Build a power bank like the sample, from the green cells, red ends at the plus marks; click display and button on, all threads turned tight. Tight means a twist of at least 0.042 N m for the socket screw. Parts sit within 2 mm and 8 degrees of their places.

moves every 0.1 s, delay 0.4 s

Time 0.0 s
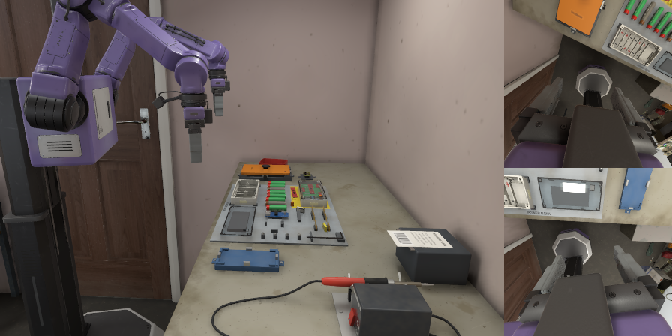C515 R461555475500600500516500401094e392455491 L465540589500600500516500401094e387459605

hold
B500500497
B502500490
B504500479
L501500499 B505500468
R501501498 B506500458
L501500498 B508500450
B510499442
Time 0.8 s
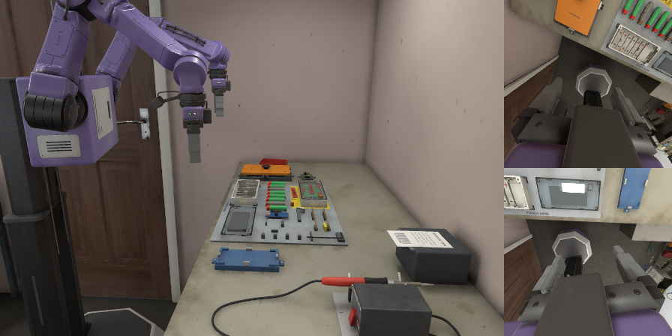C515 R460554472500600500513500401094e391455490 L468540586500600500513500401094e390459604

L500500499 B511499435
R500500499 B512499429
L500500499 B513499425
B513499421
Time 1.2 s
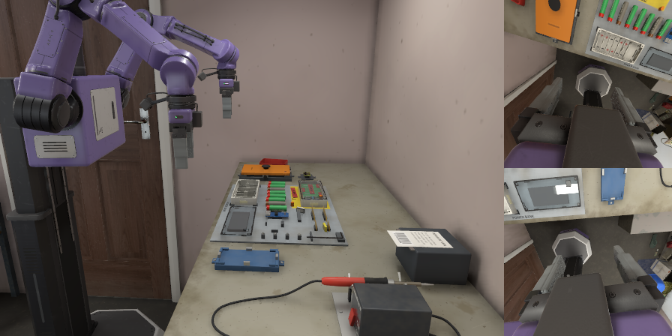C515 R454555457500600500499500400094e389455485 L478540568500600500499500400094e404459597

B513499419
B513499418
R499500500 B514499419
B513499422
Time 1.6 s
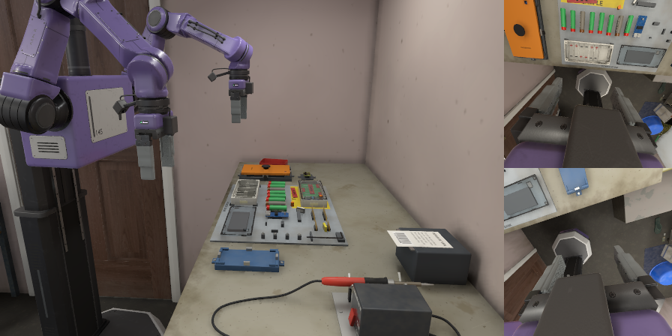C515 R441555435500600500477500403094e384455477 L489541538500600500477500403094e423459583

L500500499 B512499425
B511499430
B511499436
L499499501 B510499443
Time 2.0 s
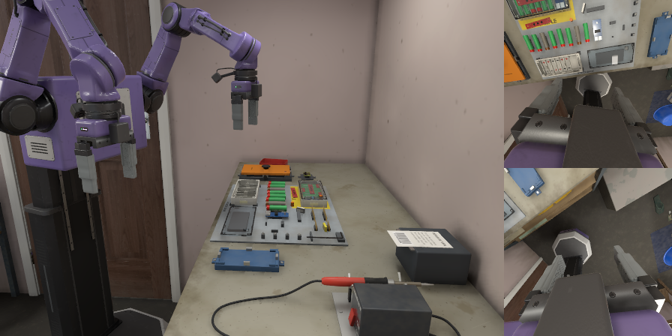C515 R422555415500600500454500411094e376455470 L493541504500600500454500411094e440459563

B508499451
R501499501 L501500502 B507500460
B505500470
R501499501 B503500479
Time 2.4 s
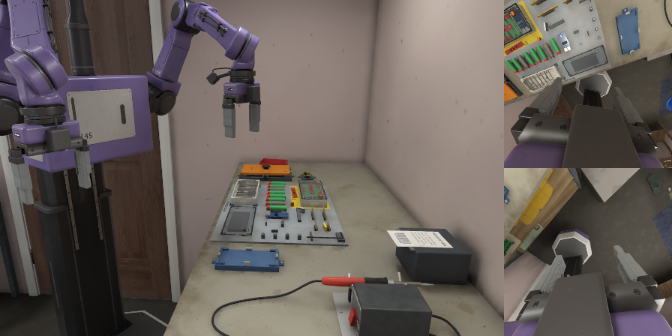C515 R403555403500600500438500422094e369455466 L490540476500600500438500422094e450459545

R501500501 B501500490
R501500501 L500500502
hold
hold
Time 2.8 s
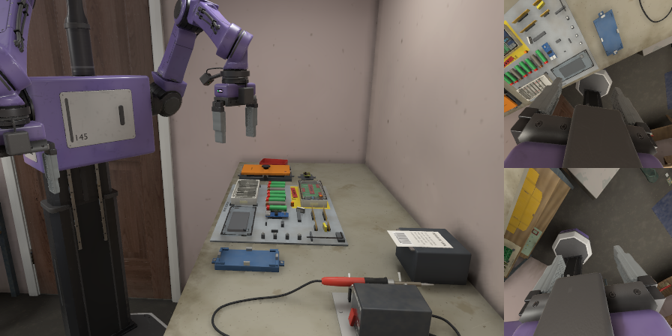C515 R394555399500600500431500428094e365455464 L487541463500600500431500428094e453459535

hold
hold
L506506501500503500495
L514513504500507500483
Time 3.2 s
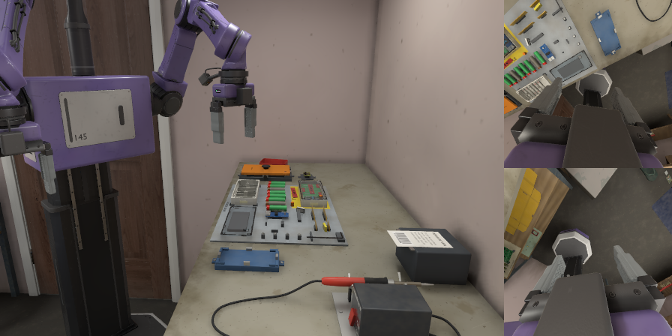C515 R394555399500600500430500428094e365455464 L487541463500600500430500428094e453459535

L527523507500512500500
L537531509500517500488
L544538511500520500500
L547541512500521500487
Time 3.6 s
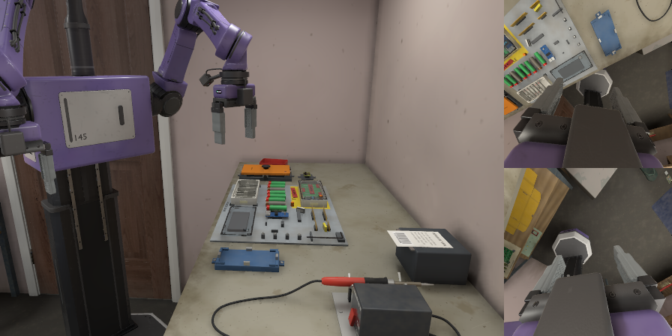C515 R393555399500600500430500428094e365455464 L489542464500600500428500430077e455460535

L548541513500522500500
L548541513500522499487
L548541512500522499500
L548542512499522499487
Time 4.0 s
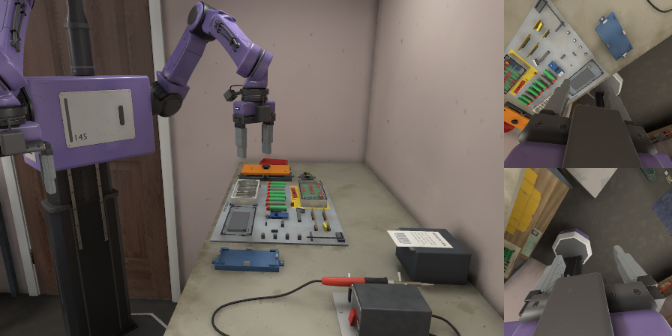C515 R394555399500600500430500428094e365455464 L503555467499600500414500448052e466467535

L549542512499522499500
L548542512500522499490
L546543512500521499500
L541544510500519500497
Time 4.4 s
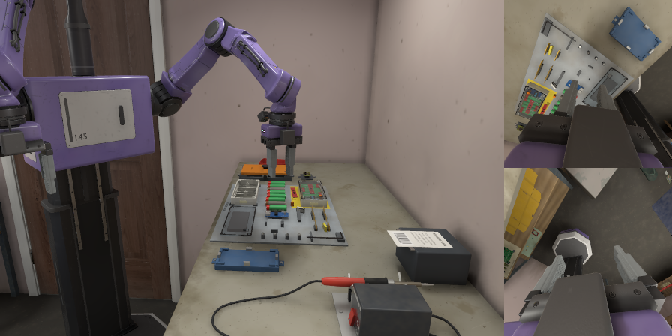C515 R393555399500600500430500428094e365455464 L520569472499600500404499473026e478479535

L531543507500514500500
L520540504499509499500
L509532502e507523497
L503522500499502499500e504515499
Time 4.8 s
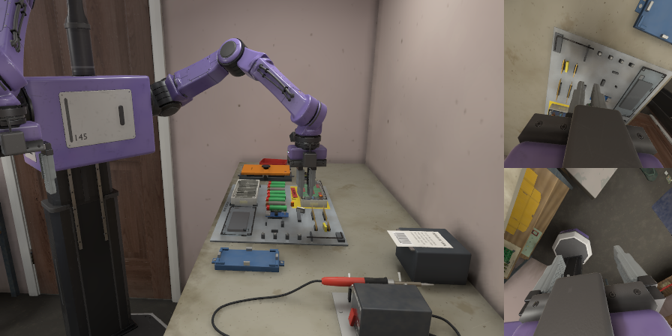C515 R394555399500600500430500428094e365455464 L537585476499600500400499499013e487495533

L500511499e502508499
Le501504499
hold
hold
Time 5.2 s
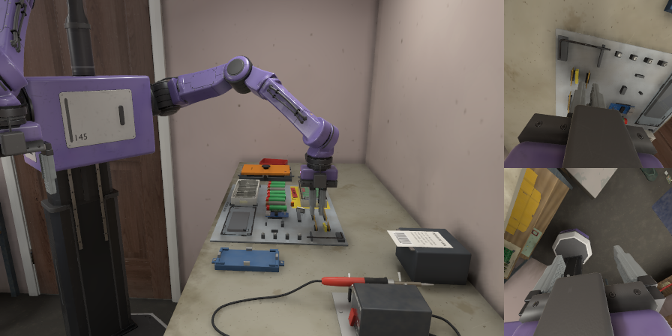C515 R394555399500600500430500428094e365455464 L542597477500600500400500507013e490505531

hold
hold
hold
L500506500
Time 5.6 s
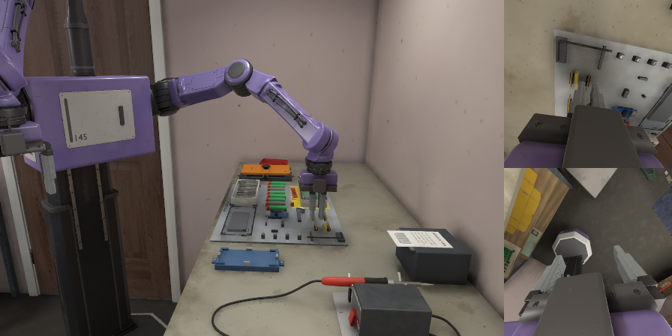C515 R394555399500600500430500428094e365456464 L542598477500600500400500508013e490506531

L500512500
L500514500
L500511500
hold
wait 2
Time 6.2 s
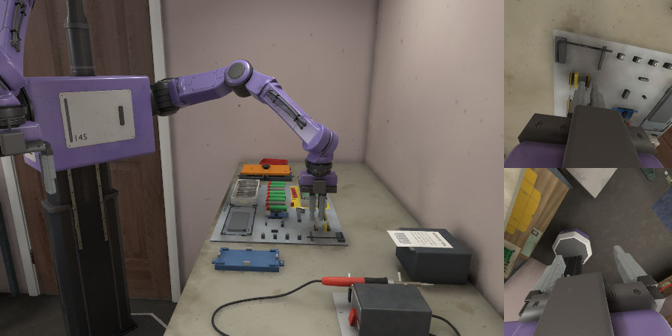C515 R393555399500600500430500428094e365456464 L542601477500600500400500508013e491507530

L499500500500500500497
hold
L500500500500500500497
hold
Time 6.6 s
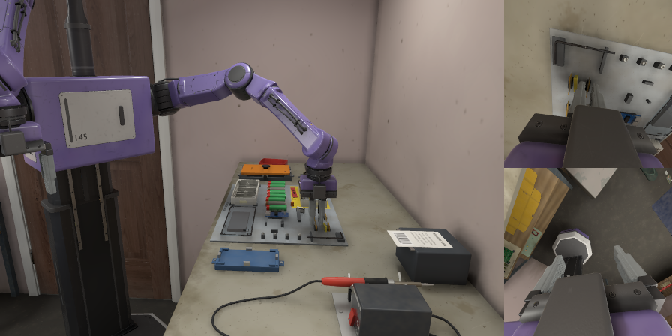C515 R394555399500600500430500428094e365456464 L542603477500600500400500508013e491508530

L500500500500500500497
hold
hold
hold
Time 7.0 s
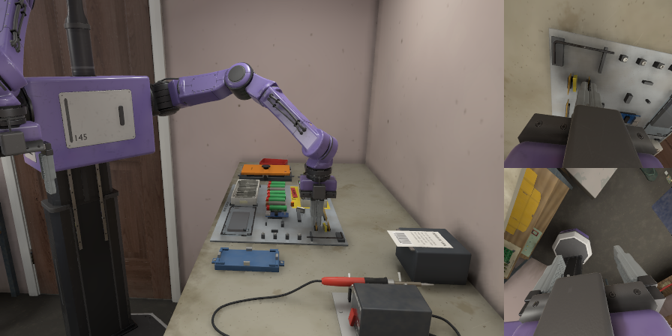C515 R394555399500600500430500428094e365456464 L542603477500600500400500507004e491508530

L500491501
L498482503
L494472509
L488469518
L480475531
